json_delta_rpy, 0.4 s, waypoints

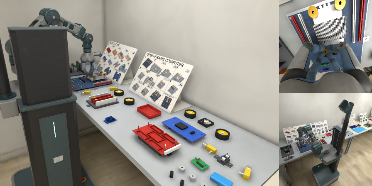R 302 -398 72, 0 0 -100, -52 85 0, 15, tips 0 -17 157, 17 0 156, 0 17 157, -17 0 157. Base. Camera -1141 186 558, 74 -55 -39, -58 -81 5

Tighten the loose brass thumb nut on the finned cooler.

{"arm": {"position": {"x": -0.7, "y": 0.6, "z": 0.9}, "rotation": {"roll": 0.1, "pitch": 0.0, "yaw": -6.7}, "grip": 0.01, "thumb": {"thumb_x": 0.0, "thumb_y": 2.7, "thumb_z": -0.9}, "index": {"index_x": -4.9, "index_y": 0.0, "index_z": -2.0}, "middle": {"middle_x": 0.0, "middle_y": -5.0, "middle_z": -2.0}, "ring": {"ring_x": 4.8, "ring_y": 0.0, "ring_z": -1.9}}, "base": {"forward": 0.1, "left": 0.0, "turn_left": 0.0}}
